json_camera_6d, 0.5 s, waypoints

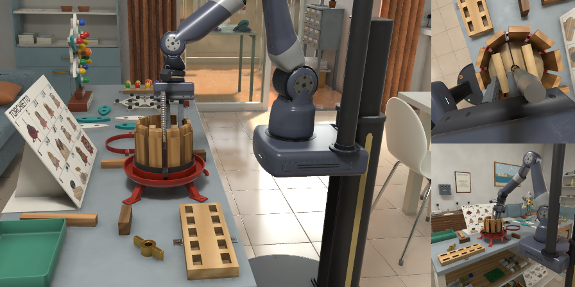R -115 -48 1303, 1 100 6, -99 2 -13, 21. Base. Camera 587, 2 -94 -35
{"arm": {"position": [-0.115, -0.048, 1.303], "rotation": [0.133, 0.057, -0.990, -0.991, 0.021, -0.132], "gripper": 0.021}, "base": [0.000, 0.000, 0.000]}

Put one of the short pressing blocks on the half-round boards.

{"arm": {"position": [-0.116, -0.165, 1.242], "rotation": [0.127, 0.074, -0.989, -0.992, 0.020, -0.126], "gripper": 0.021}, "base": [0.000, 0.000, 0.000]}
